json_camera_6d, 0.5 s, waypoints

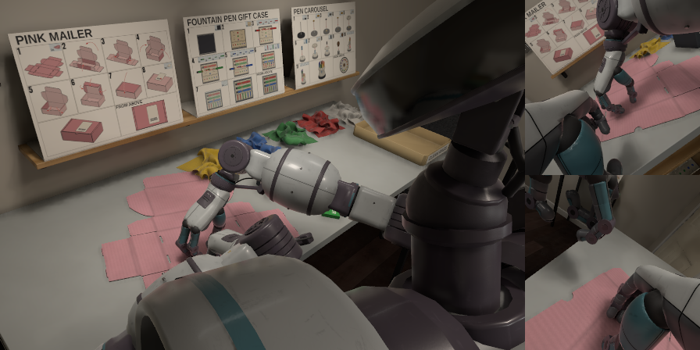R -150 188 1079, -9 83 54, -73 32 -61, 29, tips 19 31 153, 29 78 153, 6 81 154. L -80 224 916, -16 79 60, 64 55 -54, 28, tips 25 -25 133, 25 -92 135, 8 -54 93. Base. Camera 763, 10 -85 -52
{"right": {"position": [-0.150, 0.188, 1.079], "rotation": [0.681, 0.449, -0.578, -0.727, 0.321, -0.607], "gripper": 0.029, "thumb": [0.019, 0.031, 0.153], "index": [0.029, 0.078, 0.153], "middle": [0.006, 0.081, 0.154]}, "left": {"position": [-0.080, 0.224, 0.916], "rotation": [0.754, -0.291, 0.589, 0.637, 0.546, -0.545], "gripper": 0.028, "thumb": [0.025, -0.025, 0.133], "index": [0.025, -0.092, 0.135], "middle": [0.008, -0.054, 0.093]}, "base": [0.000, 0.000, 0.000]}

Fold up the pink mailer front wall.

{"right": {"position": [-0.152, 0.211, 1.060], "rotation": [0.736, 0.419, -0.531, -0.671, 0.351, -0.653], "gripper": 0.029, "thumb": [0.022, 0.034, 0.153], "index": [0.029, 0.083, 0.155], "middle": [0.006, 0.082, 0.154]}, "left": {"position": [-0.064, 0.238, 0.895], "rotation": [0.700, -0.321, 0.638, 0.694, 0.520, -0.499], "gripper": 0.028, "thumb": [0.025, -0.025, 0.133], "index": [0.025, -0.092, 0.135], "middle": [0.008, -0.054, 0.093]}, "base": [0.000, 0.000, 0.000]}
